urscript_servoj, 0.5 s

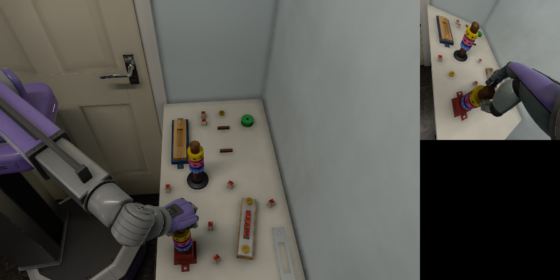R joints 48 92 151 37 -89 -86, 550 -390 208, 0 0 -100, 79 62 0, 38, tips 15 21 122, 24 74 123, 7 74 123, -9 31 78, -18 32 70. Torso joints 710. Base. Camera 590 -755 982, 8 63 -77, 99 -15 -2
servoj([0.8403, 1.6015, 0.151, 0.6454, -1.5531, -1.5007])
rq_move(151)
set_thumb([0.015, 0.021, 0.122])
set_index([0.024, 0.074, 0.123])
set_middle([0.007, 0.074, 0.123])
set_ring([-0.009, 0.031, 0.078])
set_little([-0.018, 0.032, 0.070])
set_torso([0.710])
set_base([0.000, 0.000, 0.0000])

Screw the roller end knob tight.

servoj([0.8405, 1.5987, 0.153, 0.6490, -1.5592, -1.5041])
set_little([-0.018, 0.032, 0.071])
